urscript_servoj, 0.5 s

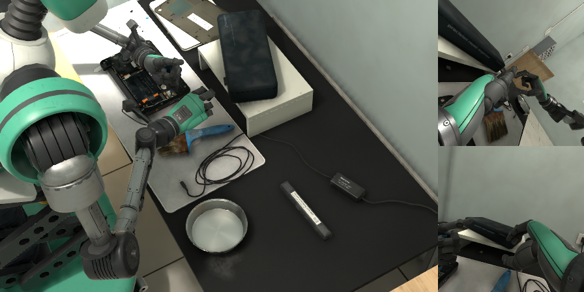R joints 29 23 -55 105 111 36 -69, 534 52 146, 57 48 -67, 79 -7 61, 32, tips 15 23 125, 24 70 125, 6 70 125, -10 40 66, -21 39 59. L joints 58 47 -73 60 -2 73 130, 484 157 130, -44 -90 4, -90 44 -3, 0, tips 67 -94 80, 23 -42 59, 5 -41 60, -12 -34 49, -29 -44 57. Torso joints 7. Camera 126 -988 1412, 24 56 -79, 88 -47 -6
servoj([0.5083, 0.4073, -0.9633, 1.8347, 1.9364, 0.6305, -1.2070]) # right
rq_move(170) # right
set_thumb([0.015, 0.023, 0.125]) # right
set_index([0.024, 0.070, 0.125]) # right
set_middle([0.006, 0.070, 0.125]) # right
set_ring([-0.010, 0.040, 0.066]) # right
set_little([-0.021, 0.039, 0.059]) # right
servoj([1.0114, 0.8167, -1.2722, 1.0461, -0.0310, 1.2813, 2.2680]) # left
rq_move(255) # left
set_thumb([0.067, -0.094, 0.080]) # left
set_index([0.023, -0.042, 0.059]) # left
set_middle([0.005, -0.041, 0.060]) # left
set_ring([-0.012, -0.034, 0.049]) # left
set_little([-0.029, -0.044, 0.057]) # left
set_torso([0.007])

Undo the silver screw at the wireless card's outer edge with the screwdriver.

servoj([0.5106, 0.4060, -0.9628, 1.8345, 1.9416, 0.6303, -1.2122]) # right
rq_move(171) # right
set_thumb([0.015, 0.023, 0.124]) # right
set_index([0.024, 0.069, 0.125]) # right
servoj([0.7746, 0.8729, -1.0909, 1.2704, 0.2417, 0.9657, 2.0471]) # left
set_thumb([0.065, -0.096, 0.079]) # left
set_index([0.023, -0.045, 0.056]) # left
set_middle([0.005, -0.044, 0.056]) # left
set_ring([-0.012, -0.038, 0.047]) # left
set_little([-0.029, -0.045, 0.057]) # left
set_torso([0.006])
